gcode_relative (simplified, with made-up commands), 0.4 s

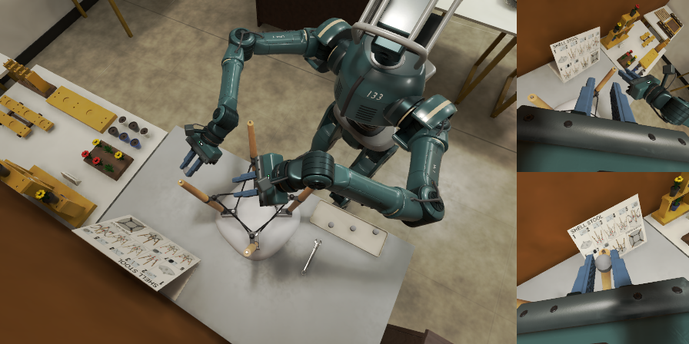R 707 -130 1208, 84 4 -53, 5 -100 0, 24. L 629 84 1374, 63 -53 -57, -50 -84 24, 25. Base. Camera 702 325 2003, -19 -36 -91, -81 59 -6

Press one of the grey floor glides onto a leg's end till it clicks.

T1 G91 G1 X26.9 Y1.5 Z-8.1 A-0.4 B0.8 C0.4 S0.0
